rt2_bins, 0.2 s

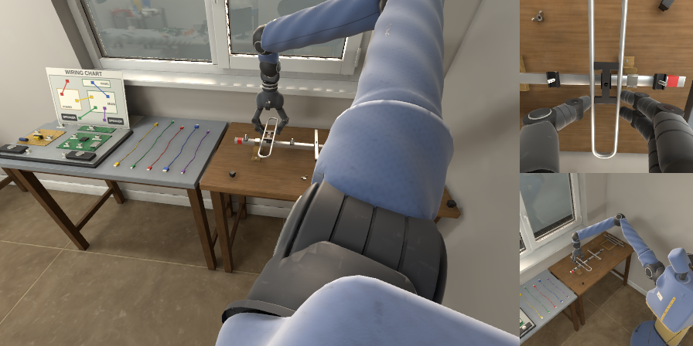R 474 -927 119, -1 -2 -100, 96 27 -2, 46, tips 0 -36 176, 15 31 178, -15 33 178. Base. Head -63 40. Camera 92 -86 653, 35 -68 -65, -89 -45 0

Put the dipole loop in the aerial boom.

0 128 128 126 128 128 128 203 128 128 128 128 128 128 128 128 128 128 128 128 128 128
